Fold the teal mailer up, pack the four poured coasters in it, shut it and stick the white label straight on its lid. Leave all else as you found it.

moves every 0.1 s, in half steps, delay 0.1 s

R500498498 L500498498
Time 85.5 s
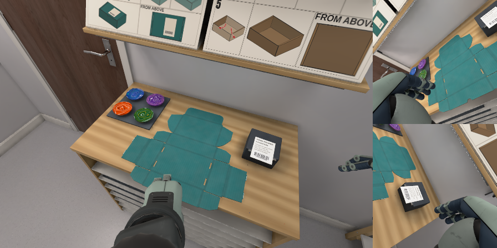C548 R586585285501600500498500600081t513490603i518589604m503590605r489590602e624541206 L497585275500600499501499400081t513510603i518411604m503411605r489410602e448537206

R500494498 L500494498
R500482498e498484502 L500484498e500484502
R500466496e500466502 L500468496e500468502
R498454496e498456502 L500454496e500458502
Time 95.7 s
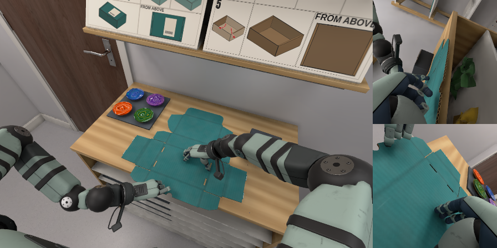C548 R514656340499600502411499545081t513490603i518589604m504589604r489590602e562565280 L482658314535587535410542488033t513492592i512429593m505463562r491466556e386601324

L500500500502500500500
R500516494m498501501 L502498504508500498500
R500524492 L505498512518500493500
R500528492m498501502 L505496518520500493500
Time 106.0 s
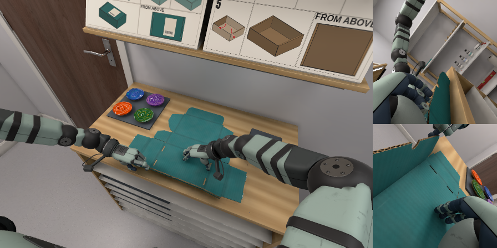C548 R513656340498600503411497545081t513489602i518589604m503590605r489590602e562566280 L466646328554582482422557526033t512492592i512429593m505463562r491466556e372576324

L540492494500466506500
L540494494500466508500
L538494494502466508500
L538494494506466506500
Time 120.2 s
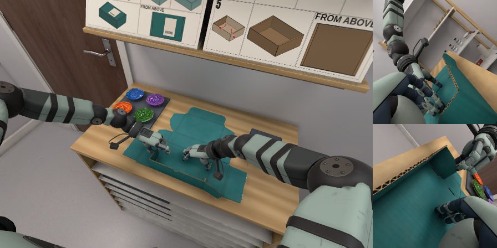C548 R513656340498600502411497545081t513492603i518589604m503590605r489590602e562565280 L483646344540590484416543533034t513493591i512429593m505463562r491466556e395573335

L535502470
L528502463e508508502
L520504461
Rt499502500 L512508461
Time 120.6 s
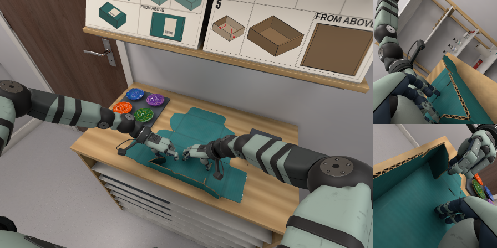C548 R513656340498600502411497545081t513492603i518589604m503590605r489590602e562566280 L490646337539591484416543533033t511492592i512429593m505463562r491466556e397574335

L506510460t501500500
L501506474
L497496512
L488490543t502500501
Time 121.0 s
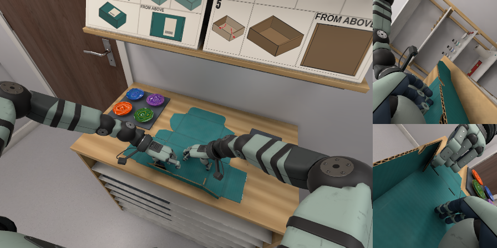C548 R513656340498600502411497545081t513492602i518589604m503590605r489590602e562566280 L490647333540590484416543533033t512492592i512429593m505463562r491466556e397574335

L476488551
L462488546t501500500
L450488533
L449478525500496500500
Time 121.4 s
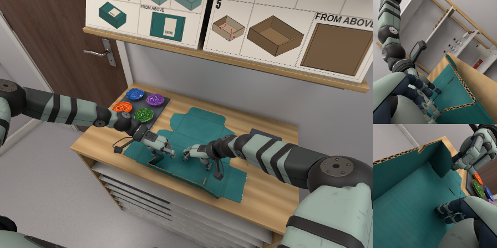C548 R513656340498600502411497545081t513492602i518589604m504590605r489590602e562566280 L483644342540590484416543533033t513492592i512429593m505463562r491466556e393571334

L465454524500490504500
L483444529502482506500
L494466536502474508500e475480489
L496494544501466512500e488496495
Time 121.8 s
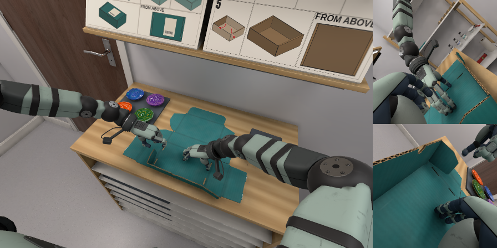C548 R513656340498600502411497545081t513492602i518589604m503590605r489590602e562566280 L478635348538592490411539523033t513492592i512429593m505463562r491466556e385565331

L496508548501462512500
L498512548503464512500
L498514550503464512500
L501520556505462512500
